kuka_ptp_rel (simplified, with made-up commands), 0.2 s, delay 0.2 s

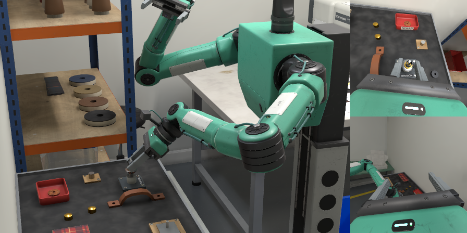R joints 70 20 -20 135 -116 82 10, 448 -31 476, 53 84 -11, 81 -46 36, 110. L joints 82 52 -96 128 -149 71 81, 590 187 72, 73 -8 -68, -11 -99 1, 34. Torso joints 701. Camera 792 1690 817, -20 -91 -37, -98 22 -1

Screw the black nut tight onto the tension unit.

L: PTP_REL {A1 1.88, A2 0.11, A3 1.95, A4 0.56, A5 4.14, A6 1.51, A7 -0.64}
